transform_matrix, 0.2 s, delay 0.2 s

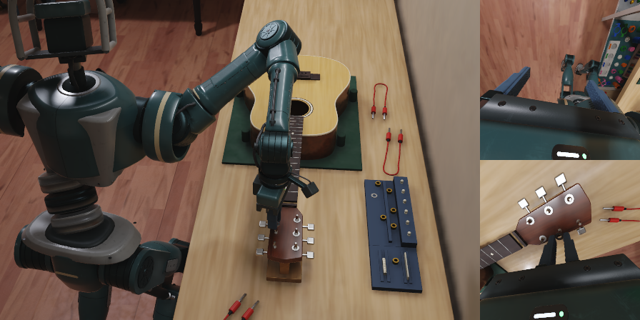R -94 -505 133, 0 0 -100, -100 7 0, 16. L 308 281 344, 0 0 -100, 0 -100 0, 110. Base. Camera -1027 -720 1119, 73 23 -65, 28 -96 -2
right matrix: -0.069 -0.998 -0.004 -0.094 -0.998 0.069 -0.001 -0.505 0.002 0.004 -1.000 0.133; gripper: 0.016
left matrix: 1.000 0.000 0.000 0.308 0.000 -1.000 0.000 0.281 0.000 0.000 -1.000 0.344; gripper: 0.110
base: 0.000 0.000 0.000

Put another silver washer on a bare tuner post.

right matrix: -0.070 -0.998 -0.007 -0.095 -0.998 0.070 -0.002 -0.505 0.002 0.007 -1.000 0.117; gripper: 0.014
left matrix: 1.000 0.001 0.000 0.308 0.001 -1.000 0.000 0.281 0.000 0.000 -1.000 0.344
